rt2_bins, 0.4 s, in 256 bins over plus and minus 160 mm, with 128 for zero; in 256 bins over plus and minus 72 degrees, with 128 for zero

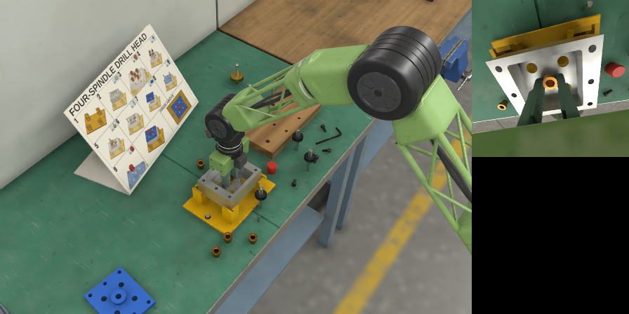R 896 -72 71, 0 0 -100, -8 -100 0, 23. Base. Camera 426 695 1202, 33 -57 -75, -86 -51 0

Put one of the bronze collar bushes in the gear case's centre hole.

0 128 128 123 128 128 128 223 128 128 128
